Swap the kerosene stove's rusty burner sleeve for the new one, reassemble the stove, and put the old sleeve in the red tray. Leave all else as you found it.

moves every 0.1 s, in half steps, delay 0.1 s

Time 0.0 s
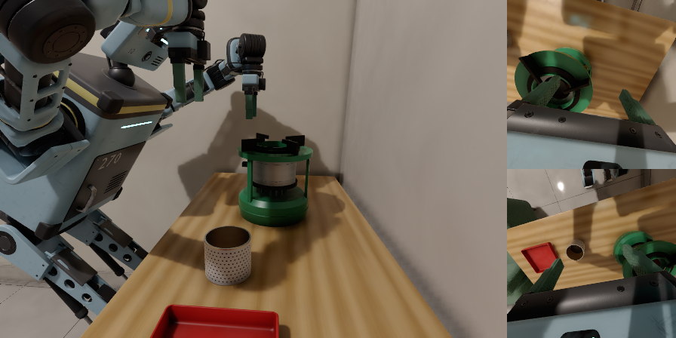C515 R466503404500600500509500600110e437476338 L498518475500600500509500600110e464480543

hold
B500498502
B500494507
B500488514
B499482520
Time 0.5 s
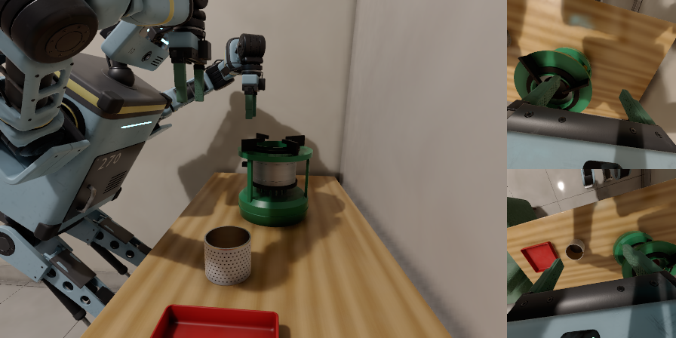C515 R466503404500600500508500600110e437476338 L497518476500600500508500600110e463480543

B499477526
B500473532
B500470536
B500467539
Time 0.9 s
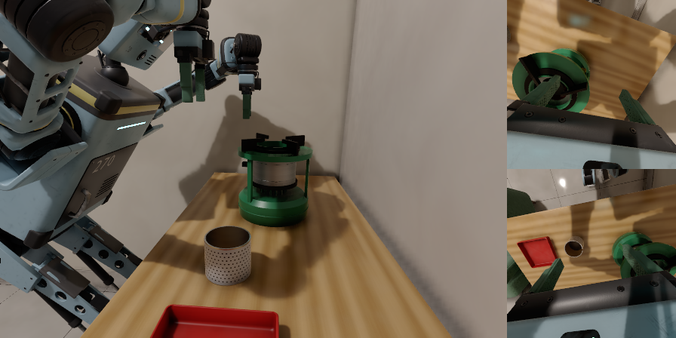C515 R470503402500600500497500600110e448476333 L493518476500600500498500600110e452480540

B499466540
B499465541
B500465541
B500466539
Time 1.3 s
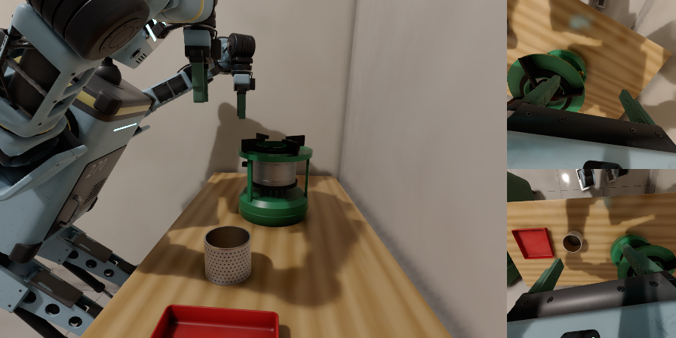C515 R473503400500600500487500599110e458476329 L489518476500600500487500599110e442480535

B500469536
B500473532
B500477527
B499482522
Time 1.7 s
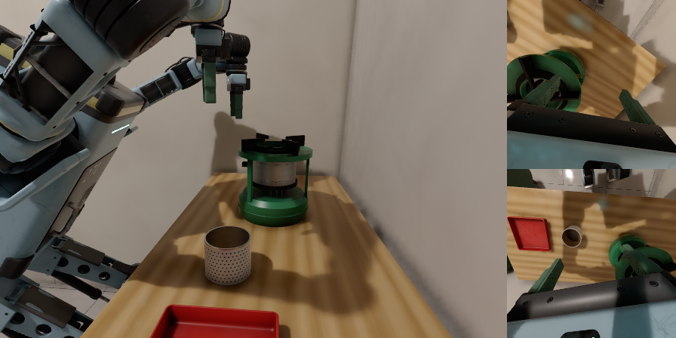C515 R478503398500600500476500597110e470476326 L485518475500600500477500597110e432480529

B499487516
B500493508
hold
hold
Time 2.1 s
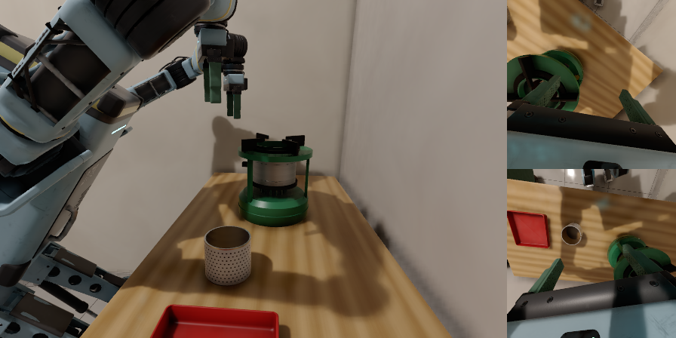C515 R479503397500600501472500596110e476476325 L483518475500600500473500596110e427480526

hold
hold
hold
hold
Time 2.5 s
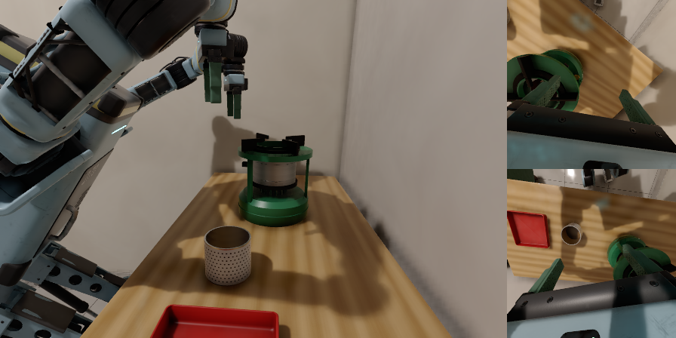C515 R479503397500600500472500596110e476476325 L483518475500600500473500596110e427480526

hold
L516504488500508500464
L536508472500518500500
L558514458499528502500
L571516448500534500500
